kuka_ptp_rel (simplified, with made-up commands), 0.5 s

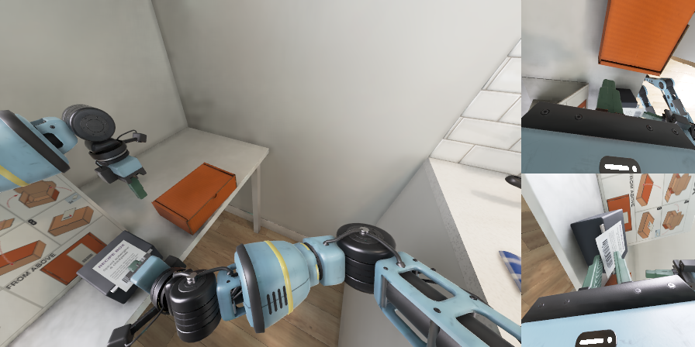R joints 91 -4 -96 104 8 -51 -28, 361 272 81, 38 82 -42, 17 39 91, 22. L joints 118 55 -85 90 95 -93 6, 542 339 137, -5 -9 -99, -48 -87 11, 0. Torso joints 375. Base. Head 0 41. Camera 210 0 504, 75 0 -66, 0 -100 0

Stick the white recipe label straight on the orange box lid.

R: PTP_REL {A1 0.09, A2 0.09, A3 0.06, A4 0.19, A5 0.11, A6 -0.10, A7 -0.02}
R: GRIP(0.0)
L: PTP_REL {A1 0.01, A2 -0.02, A3 0.01, A4 -0.06, A5 0.01, A6 -0.01, A7 -0.04}
